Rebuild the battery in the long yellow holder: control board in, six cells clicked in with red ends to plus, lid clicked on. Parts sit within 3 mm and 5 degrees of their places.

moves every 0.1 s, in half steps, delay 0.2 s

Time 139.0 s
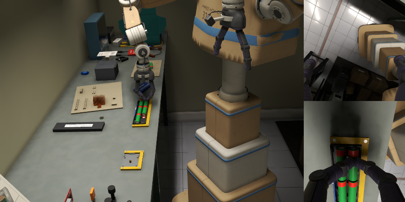C527 R477673600500600500600500494000t500493646i500506646e467572642 L551587489500600500455500589126t500575646i500426647e601511466

R501494502t500507498
R501474504t500501498i500498498
R498452518t500489499i500510500
R490446556500498500500t500482500i500518501
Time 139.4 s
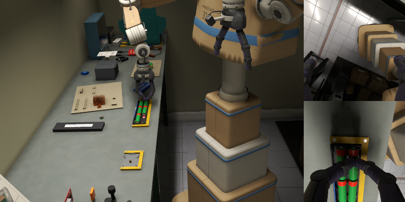C527 R478672600500600500600500493000t500493646i500506646e467571642 L551587489500600500455500589126t500575646i500426647e601511466

R480452594i500518501e501454594
R475468619500498500500t500491500
R471478631502498499500
R472484636502496499500
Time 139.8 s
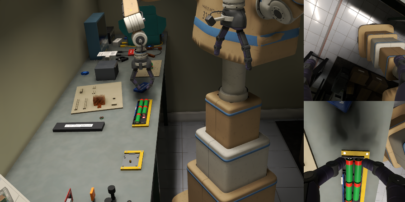C527 R474661613499600499600501494029t500476646i500522647e467563655 L552587489500600500455500589126t500575646i500426647e601511466

R476486635
R483490638500496500500
R491492639501496502500
R504496636503496501500
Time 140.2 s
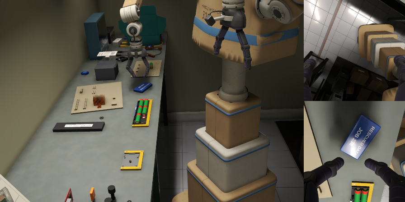C527 R468659642500600499600500497034t500475646i500525647e476560683 L551587490500600500455500589126t500575646i500426647e601511466

R511500636503496501500
R520504635501496502500
R530506635501496502500
R540508633502496499500
